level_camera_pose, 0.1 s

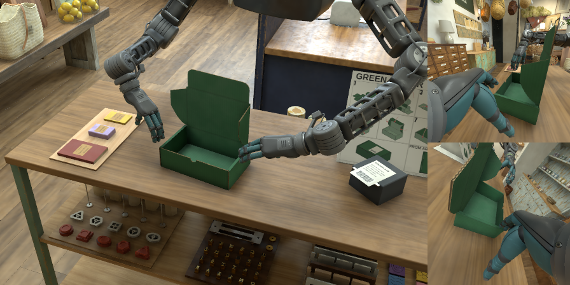R -202 831 1281, 0 100 0, 72 1 -70, 96, tips 15 -12 123, 21 106 124, 4 106 125, -12 107 122. L 144 808 1117, -34 78 52, 94 26 23, 96, tips 15 12 123, 21 -106 124, 4 -106 125, -13 -107 122. Base. Camera 1776, 1 57 82, 100 -1 0
R449708570500600500572501430096t500500500i500500500m500500500r500500500 L536702529466578552594526523096t500500500i500500500m500500500r500500500 B500500500

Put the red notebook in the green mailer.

R442709570499600500559500419096i500499500m501499500 L535704529469584545595530509096t500501500i500499500m500499500
